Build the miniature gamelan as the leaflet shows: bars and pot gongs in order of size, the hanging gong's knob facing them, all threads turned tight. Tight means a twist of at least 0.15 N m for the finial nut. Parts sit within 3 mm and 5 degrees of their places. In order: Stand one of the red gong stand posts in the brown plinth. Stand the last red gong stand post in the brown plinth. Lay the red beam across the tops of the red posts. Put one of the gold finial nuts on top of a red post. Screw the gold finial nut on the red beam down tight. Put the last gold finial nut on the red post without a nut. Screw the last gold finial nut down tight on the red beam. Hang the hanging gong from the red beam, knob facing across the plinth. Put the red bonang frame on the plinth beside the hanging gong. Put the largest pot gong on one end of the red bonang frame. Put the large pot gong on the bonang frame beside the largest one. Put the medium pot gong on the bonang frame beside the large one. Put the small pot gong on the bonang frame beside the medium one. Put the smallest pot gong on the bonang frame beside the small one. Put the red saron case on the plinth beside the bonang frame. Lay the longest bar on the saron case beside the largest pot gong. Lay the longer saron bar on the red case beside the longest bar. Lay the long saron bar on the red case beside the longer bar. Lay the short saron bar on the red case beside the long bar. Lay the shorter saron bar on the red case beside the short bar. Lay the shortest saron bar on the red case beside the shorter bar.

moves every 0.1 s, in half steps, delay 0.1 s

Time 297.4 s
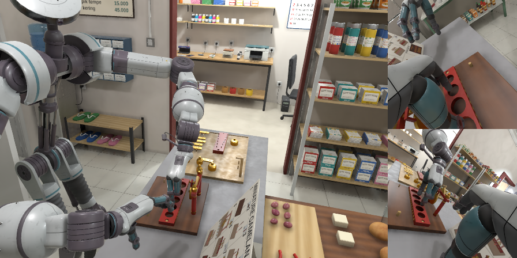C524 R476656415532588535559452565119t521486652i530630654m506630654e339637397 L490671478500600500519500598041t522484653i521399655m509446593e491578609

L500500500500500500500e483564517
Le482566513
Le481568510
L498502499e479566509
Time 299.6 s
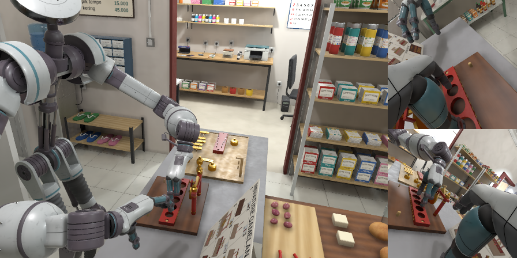C524 R476656415532588535559452565119t521486652i530630654m506630654e339637397 L490671478500600500519500598056t521493654i521389656m509446593e470630611

hold
hold
hold
hold
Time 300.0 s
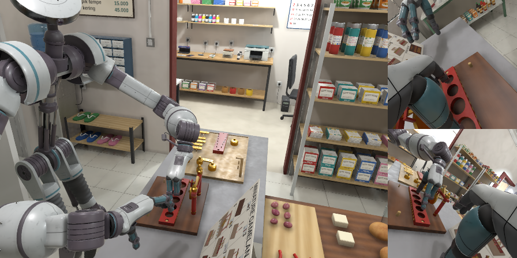C524 R476656415532588535559452565119t521486652i530630654m506630654e339637397 L490671478500600500519500598084t521514652i522372653m509446593e470630611

hold
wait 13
L500480500t500492502i499503501
L502458501t500488501i499507501
L503434503500498500500t500486501i500509501
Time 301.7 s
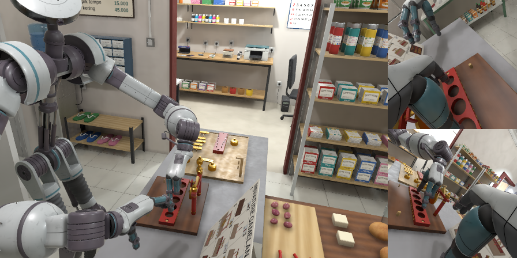C524 R476656415532588535559452565119t521486652i530630654m506630654e339637397 L490668478500600500519500598080t522510653i522374654m509446593e471630611

L503420508t500488500i500510500
L508404514499490502500t500490500i500506499
L513398522499482502500t500490500i500503498
L522404538500480500500t500490497i500504499
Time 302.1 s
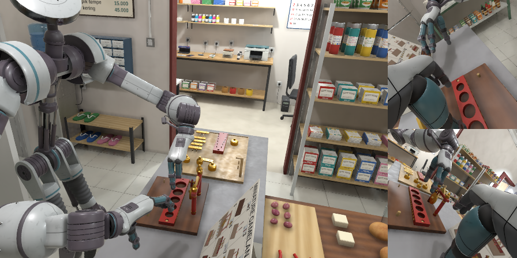C524 R476656415532588535559452565119t521486652i530630654m506630654e339637397 L492650480500600499513501599057t522494653i521388655m509446593e474624612

L531416554500480500500t501489489i500507499
L541440571499478502500t502490484i500509496
L547466584499478502500t502492483i501510490
L551494592500480500500t501493490i502509486
